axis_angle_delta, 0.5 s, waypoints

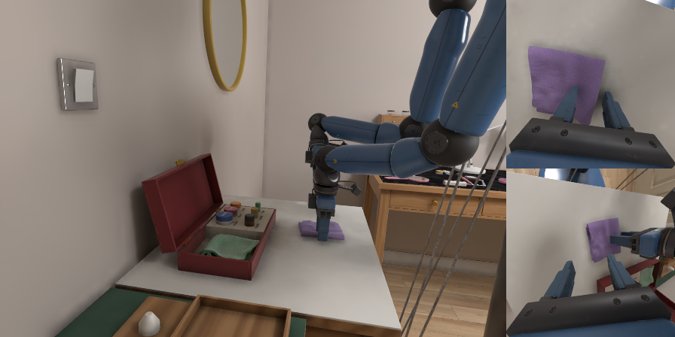R 398 -260 119, -7 48 -88, -13 87 48, 60. L 378 -90 19, 1 -8 -100, -11 99 -8, 46. Base. Camera 388 845 404, 21 -96 -21, -98 -22 3

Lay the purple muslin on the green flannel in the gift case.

right position: 0.0 0.0 0.0
left position: 0.0 0.0 -0.5; rotation: -0.86 0.51 0.02 0.2; gripper: 0.6
base: 0.0 0.0 0.0
